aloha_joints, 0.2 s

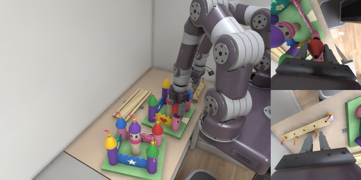R joints 13 24 55 83 0 17 -17, 399 -265 81, 1 0 -100, -7 100 0, 25. L joints -26 7 46 114 0 14 93, 296 75 161, -1 1 -100, -92 40 1, 51. Torso joints 749. Base. Camera -78 678 784, 60 -54 -59, -68 -73 -3
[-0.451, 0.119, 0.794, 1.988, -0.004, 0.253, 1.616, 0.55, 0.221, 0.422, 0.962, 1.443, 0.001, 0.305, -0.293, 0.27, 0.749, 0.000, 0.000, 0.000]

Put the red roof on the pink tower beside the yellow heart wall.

[-0.456, 0.172, 0.833, 1.958, 0.008, 0.185, 1.610, 0.49, 0.222, 0.420, 0.963, 1.444, 0.003, 0.304, -0.296, 0.27, 0.749, 0.000, 0.000, 0.000]
